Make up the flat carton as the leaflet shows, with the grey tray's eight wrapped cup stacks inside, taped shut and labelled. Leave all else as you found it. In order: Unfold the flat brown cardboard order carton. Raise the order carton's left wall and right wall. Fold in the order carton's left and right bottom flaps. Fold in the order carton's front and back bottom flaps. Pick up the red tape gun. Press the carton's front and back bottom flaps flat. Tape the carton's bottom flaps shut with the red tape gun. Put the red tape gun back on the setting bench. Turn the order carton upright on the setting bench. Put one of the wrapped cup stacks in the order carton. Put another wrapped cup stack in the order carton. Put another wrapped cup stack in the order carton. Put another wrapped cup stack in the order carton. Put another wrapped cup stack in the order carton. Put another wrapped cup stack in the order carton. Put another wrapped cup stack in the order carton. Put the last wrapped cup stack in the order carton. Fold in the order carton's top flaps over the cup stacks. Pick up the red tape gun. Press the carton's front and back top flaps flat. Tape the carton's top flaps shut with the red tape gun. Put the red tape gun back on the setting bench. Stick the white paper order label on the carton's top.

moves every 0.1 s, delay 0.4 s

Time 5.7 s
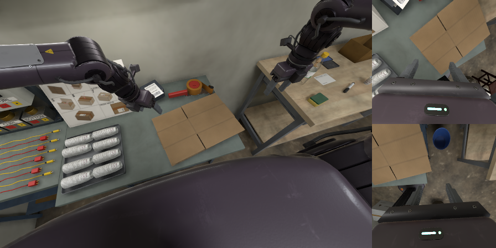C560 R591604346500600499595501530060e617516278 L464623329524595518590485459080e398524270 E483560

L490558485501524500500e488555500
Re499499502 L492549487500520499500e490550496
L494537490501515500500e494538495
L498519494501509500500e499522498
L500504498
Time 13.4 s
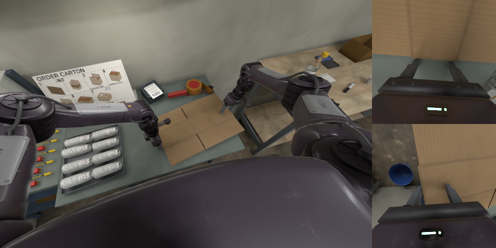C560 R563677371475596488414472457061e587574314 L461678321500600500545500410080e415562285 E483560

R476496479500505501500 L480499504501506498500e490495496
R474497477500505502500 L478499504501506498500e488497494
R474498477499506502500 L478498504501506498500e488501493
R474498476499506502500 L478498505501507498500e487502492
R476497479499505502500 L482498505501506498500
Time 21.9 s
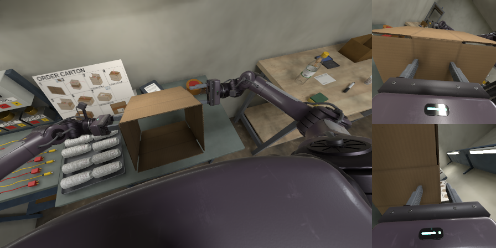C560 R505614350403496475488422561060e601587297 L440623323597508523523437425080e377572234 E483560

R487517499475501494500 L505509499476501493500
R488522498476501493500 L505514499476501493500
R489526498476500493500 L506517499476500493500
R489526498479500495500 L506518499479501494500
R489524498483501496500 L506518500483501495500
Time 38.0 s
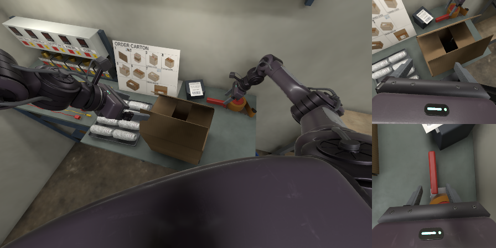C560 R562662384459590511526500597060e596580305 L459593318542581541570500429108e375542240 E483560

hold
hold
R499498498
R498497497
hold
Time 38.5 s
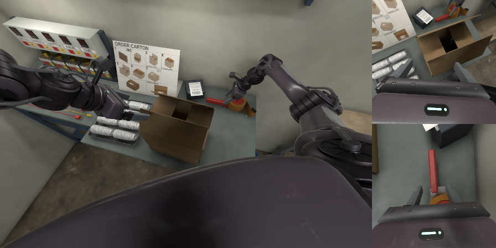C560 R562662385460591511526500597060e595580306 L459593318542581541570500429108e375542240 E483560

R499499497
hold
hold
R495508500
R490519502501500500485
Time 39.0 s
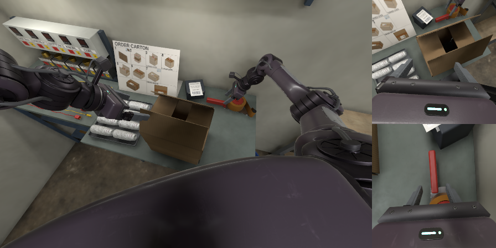C560 R562662385460591511526500597060e596580306 L459593318542581541570500429108e375542240 E483560

R487525504
R487526504500500500460
R489521502500500500460
R492514501501500500460
R496506499501500500463
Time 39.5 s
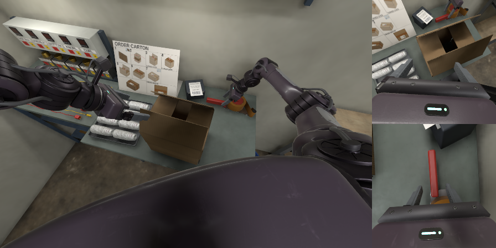C560 R558669386459591511526500597060e591583308 L459593318542581541570500429108e375542241 E483560

hold
hold
hold
R500484498
R500468498502500500500
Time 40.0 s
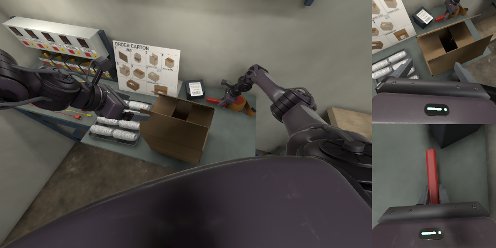C560 R555676388459591511526500597022e584585311 L459593318542581541570500429108e375542241 E483560

R500453500508501500500
R500444500512501500500
R501437501511503505500
R500435503507505512500
R501436505503507517500
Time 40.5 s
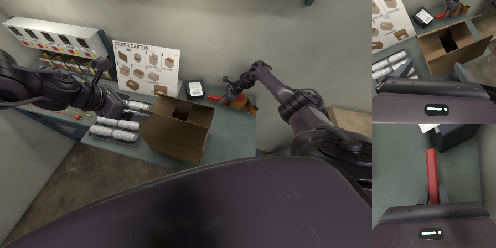C561 R555665387458590516527495596022e594583304 L459593318542581541570500429108e375542240 E483560

R502435507500509521500
R503434507498510523500 L499500499
R504434506499510524500
R504437505500511524500
R504441506502512524500
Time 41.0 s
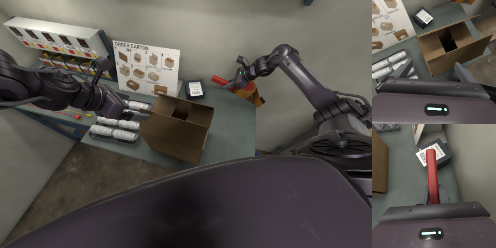C560 R556631390441574531540494591022e609576295 L459593318542581541570500429108e375542240 E483560

R504445508504513525500
R506448509506514526500
R508450509507514526500
R509450509507515526500
R510449509506515526500
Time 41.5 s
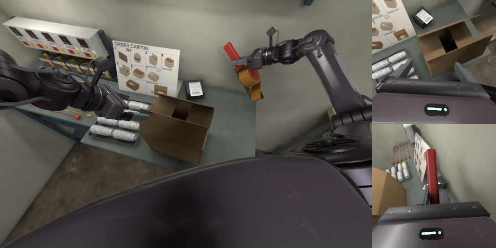C560 R558598395422540548557516580022e614577287 L459593318542581541570500429108e374542240 E483560

R511449508506515526500
R511450508507515527500
R512452507507514526500
R511458506506512522500
R508468504504510518500
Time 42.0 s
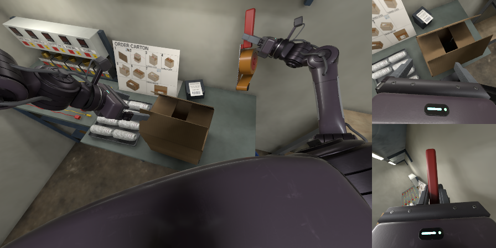C560 R564572401430495571564539566022e605597279 L459593318542581541570500429108e374542240 E483560

R504481501502506511500
hold
hold
hold
R499498498
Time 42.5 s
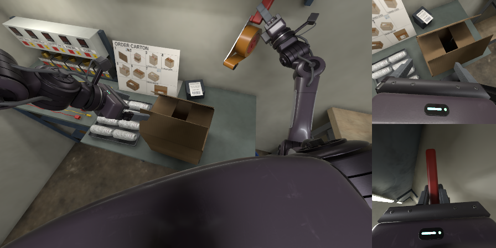C560 R569553405454466582558557557022e590609280 L459593318542581541570500429108e375542240 E483560

hold
hold
R497498499
hold
R499498498
hold
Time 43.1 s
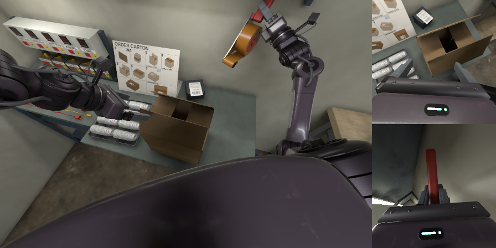C560 R569553405454465582559557558022e589609280 L459593318542581541570500429108e375542240 E483560

hold
B500502498
B500506493
B501513485
B501521476
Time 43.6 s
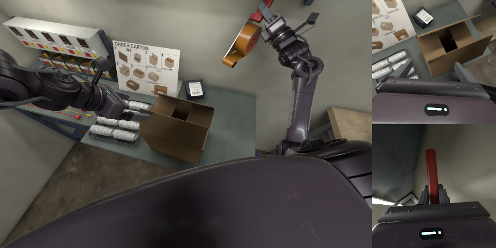C560 R569553405454465582559557558022e589609280 L459593318542581541570500429108e375542240 E483560

B501528467
B502535460
B502541453
B503546446
B504551440
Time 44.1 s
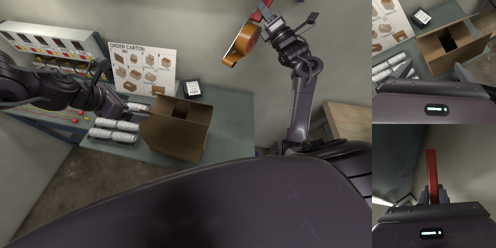C560 R568553405453465581558557558022e588609279 L458593318542581541570500429108e373542239 E483560

B505555435
B505559430
R498497498 B505562427
B505564425
B506565423
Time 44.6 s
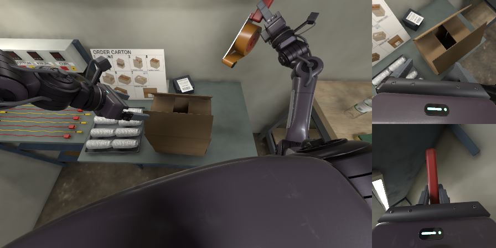C560 R569553405453465581558557558022e589609280 L459593318542581541570500429108e374542240 E483560

B506566422
B506566422
B506565424
B506563427
B505560430
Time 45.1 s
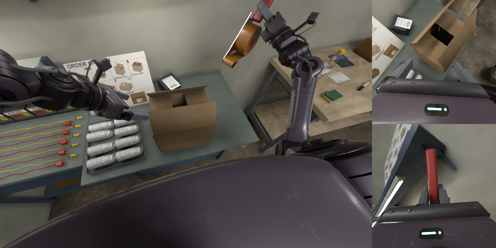C560 R569553405453465581559557558022e589608281 L459593319542581541570500429108e374542241 E483560

B505556433
B504552438
B503548444
B502542450
B502536457
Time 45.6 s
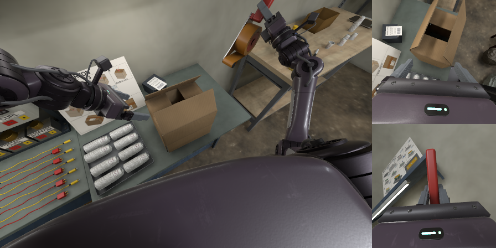C560 R569553405453466581559557558022e590608281 L459593319542581541570500429108e375542241 E483560

B502530465
B501523474
B501516482
B500508490
hold
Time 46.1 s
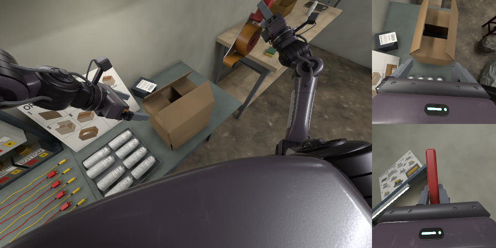C560 R569553405453466582559557558022e591609282 L459593318542581541570500429108e377542240 E483560

hold
hold
hold
hold
hold
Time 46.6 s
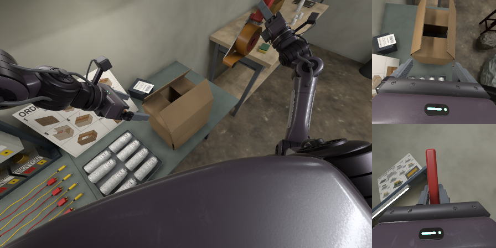C560 R569553405454465582559557558022e590609280 L459593318542581541570500429108e375542240 E483560

hold
hold
hold
R497513503498500502500 L510502509
R494529509496500505500 L521506521
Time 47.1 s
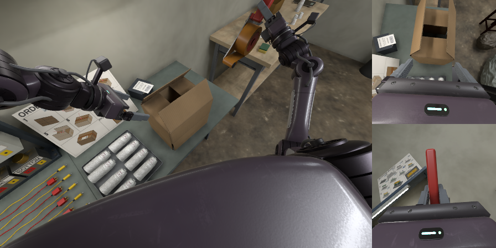C560 R569553405453465582559557558022e590609280 L459593318542581541570500429108e375542240 E483560

R492544516494500507500 L531509532500501500500
R491552519492501508500 L535511537
R491556519492501508500 L527513527500501500500
R490555517492500508500 L514515512e511503517
R489553515492500508500 L504516501
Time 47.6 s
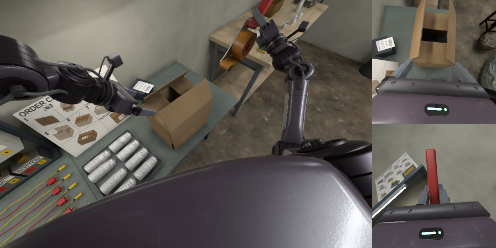C560 R567565410455467583555563554022e586611280 L468596327542581541570500428108e380542254 E483560

R488551514492501508500 L499516497501500499480
R488547511492501508500 L498518497
R487541507493500506500 L499520498500500500490
R487530498496500504500 L500521499500500500490
R486519489498500503500 L500521499500500500490
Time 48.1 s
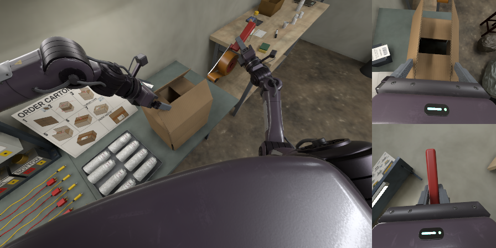C560 R562597420461473588545578543022e576614282 L475604335543581540569500428109e385545263 E483560

R485513484498500502500 L499521498500500501465
R485510484498500502500 L498521497500500501460
R490506490 L498521497
L498520497499500500500
L498518498
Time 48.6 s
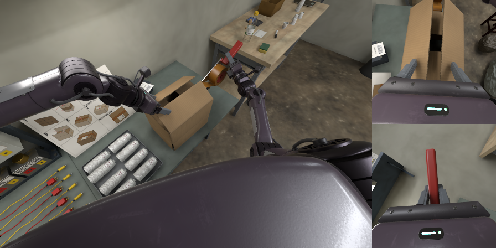C560 R555613418463477590540584537022e570617279 L476614335543581541569500427098e386550263 E483560

L499515498
L499509498
hold
hold
hold
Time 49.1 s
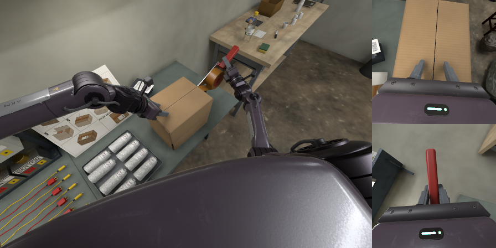C560 R553615416463478590539584537022e569618278 L476622335543581541569500428050e386554263 E483560

R499498499
R499498498
R495500495
R491501491
R489501489
R490498490
R490489492500500500500
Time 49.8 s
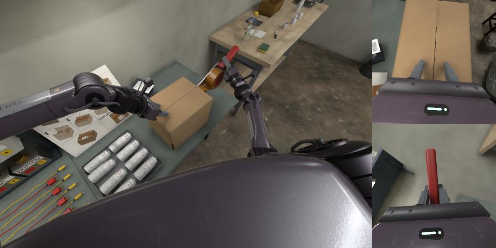C560 R552615416463478590539584537022e569618277 L476622336543580541569500428050e386555263 E483560

R489480492500499500500
R490474493501499500500
R492473494501500500500
R493472495501500500500
R493471494502500499500
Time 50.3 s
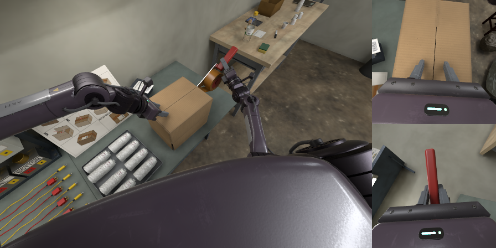C560 R548612412463476590542582539023e567620273 L475622335543581541569500428050e385554263 E483560

R492465493505499495500
R490461491508499491500
R486462487510500489500
R481467482512500488500
R476475477513500488500
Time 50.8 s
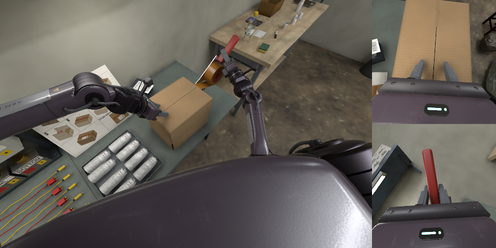C560 R546598410462473588547576544024e568620272 L475622336543580541569500428050e386554263 E483560

R471482473512500488500
R467487470511500488500
R463490466511500488500
R461492464511500488500
R460493464511500487500
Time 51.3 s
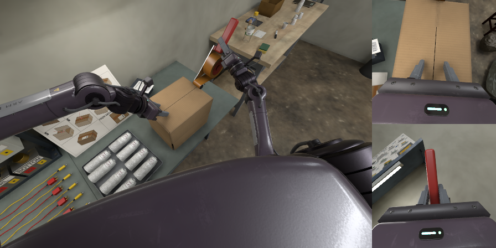C560 R536580401454464581562553558022e571620268 L476622336543580541569500428050e386555264 E483560

R461493465512500487500
R462495466511499487500 L499506498499500501540
R469498472509499489500 L498499498e500495501
R476501479507500492500 L496491500500503501540e498490499
R481503483506500493500 L494486509507513499540
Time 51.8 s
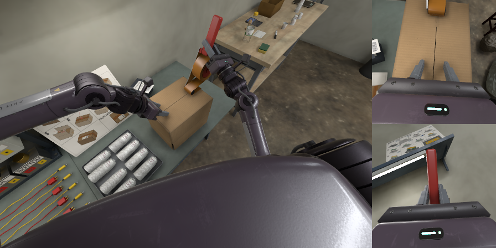C560 R516573382447459574570528566022e570622259 L476622336543580541569500428050e386555264 E483560

R483504484505500493500 L493486517514523496540
R483505484505500493500 L491489521518528495540
R483505485505500493500 L490489523519530495532
R483506486505500493500 L490489523520531496500
R485507487504500493500 L491490522520531496500
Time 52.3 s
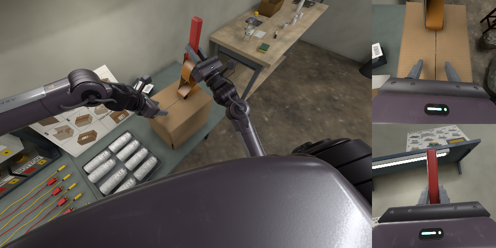C560 R503569369441457568573508568022e570622254 L474619339549577540558505419071e384553261 E483560

R485507486504500493500 L491490521519530495500e513496519
R484507485504499493500 L491491520518529495500e519493525
R482508484504499493500 L493496516515524496500e522494525
R480508481504500493500 L495503511511517497500e519499522
R478509478505500493500 L498511504506509499500e513505514
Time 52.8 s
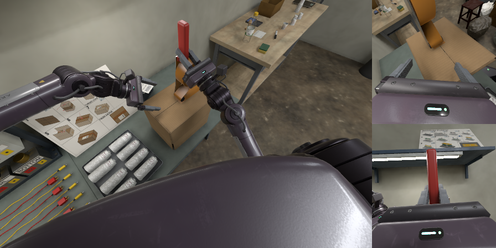C560 R494568361437456564573494568022e571622252 L469613351576559528508534406110e387553264 E483560

R477509478505500493500 L499515499
R484509486502500495500 L500512498
hold
hold
hold
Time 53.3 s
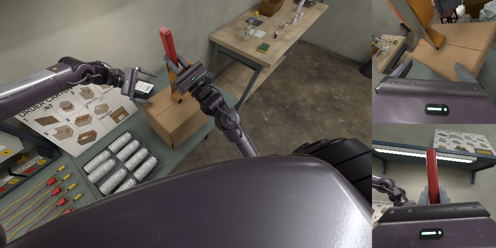C560 R484567351432457559571477566022e571622250 L465614358586550512480553418109e394552273 E483560

R489510493502500496500
R478513482505500493500
R468516473507499490500
R462519467508499488500
R459519464509500488500
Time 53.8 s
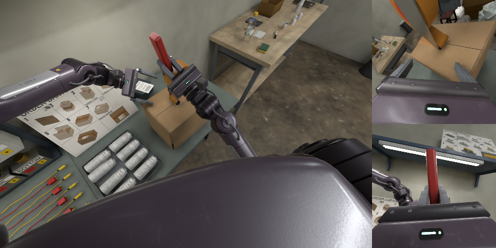C560 R480568349430458558571473565022e571622250 L465614359586549511481553417108e394553274 E483560

R459518463509500489500
R460518464508500490500
R461517464507499490500
R462518465507499490500
R463518465508500491500
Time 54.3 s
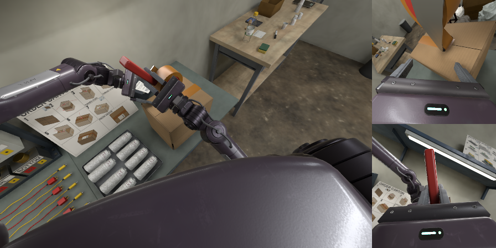C560 R462573331422464550562445556023e570622248 L465614359586549511481552417108e395553274 E483560

R463519466509500490500
R464522467509500489500
R467527468512500486500
R470533470515500484500
R475539475516499483500
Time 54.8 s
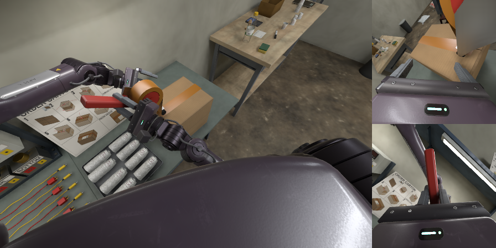C560 R441581312415472544548424544023e563623246 L465614358586549511481552417108e395553274 E483560

R480542481516499483500
R487544487515500483500e498500506
R494542493515500485500e501499506
R501530500511500489500
R505518504507500493500
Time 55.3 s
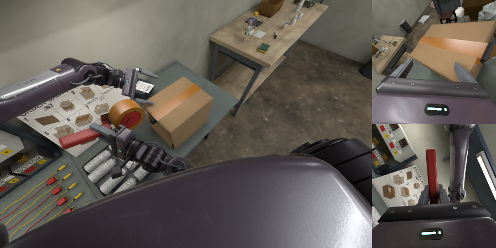C560 R425600296409487538522405521022e559624247 L466614358586549511481552417108e395553274 E483560

R506511503503500496500
R505510505
R505510506500501500500
R506509506
R506509505500501500500
